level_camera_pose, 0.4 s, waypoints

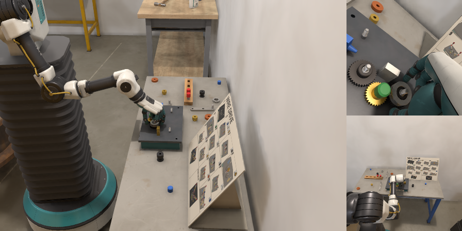R -83 817 1134, 0 100 0, 100 0 -5, 32, tips 15 14 125, 14 79 126, 6 44 67, -10 41 58, -22 41 52. Base. Camera 1696, 0 57 82, 100 0 0
R479704534500600500600500495032t500500500i500500500m500500500r500500500l500500500 B500500500

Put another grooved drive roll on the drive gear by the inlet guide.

R479703534500600500600500495033t500499500i501500500m500500507r500500505l501497505
